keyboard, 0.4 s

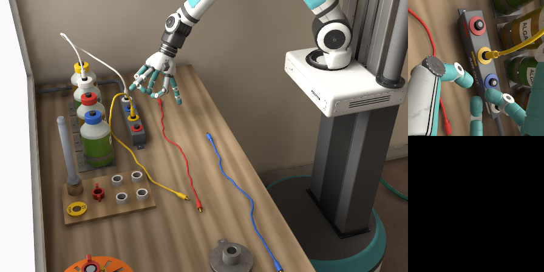R -189 890 1460, -41 82 -39, -67 2 75, 24, tips 0 -20 133, 114 -37 128, 12 16 132, -12 16 133, -113 -36 129. Base. Camera 998, 0 59 81, 100 0 0

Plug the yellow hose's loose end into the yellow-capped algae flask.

> d7 r3 w7 i2 l1 index -1 1 1
